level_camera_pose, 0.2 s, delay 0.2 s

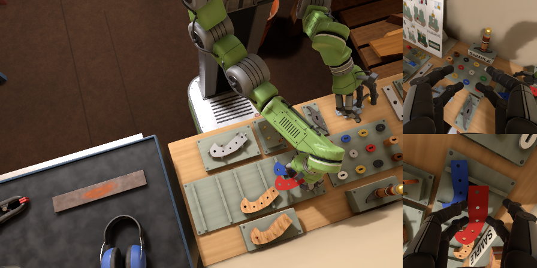R 317 1016 166, 1 100 -1, 67 -1 -74, 64, tips 17 -11 147, 18 69 147, -18 39 146, -18 -9 147. L 470 852 335, 54 65 -54, -70 0 -71, 60, tips 18 38 147, 18 -38 147, -18 -20 147, -18 20 147. Base. Camera 1082, -1 96 29, 100 1 0
R579754292501600499567499426064t500500500i500500500m500500500r500500500 L618713334554565446430500429060t500500500i500500500m500500500r500500500 B500500500

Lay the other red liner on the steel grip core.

R555754305500600500568500427063t500501500m500496500r500503499 L617713334554564446430500429059
